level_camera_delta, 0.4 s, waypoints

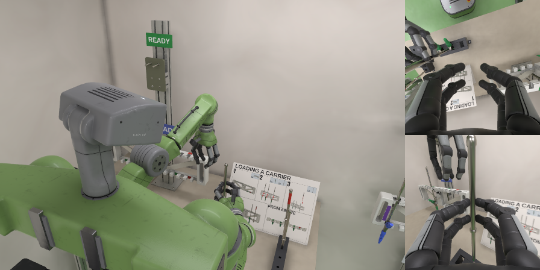R 103 709 914, -15 0 99, 99 0 15, 5, tips 18 -10 146, 18 11 146, -18 11 146, -18 -10 146. L 23 643 1004, 0 100 0, -76 0 64, 27, tips 18 22 147, 18 -21 147, -18 -21 147, -18 21 147. Base. Camera 1056, 1 46 89, 100 -2 0

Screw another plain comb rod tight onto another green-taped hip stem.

R502512500500500500495t500513494i500480491m500480491r500518491 L503500497500490500499i500500500m500500500r500500500 B500500500
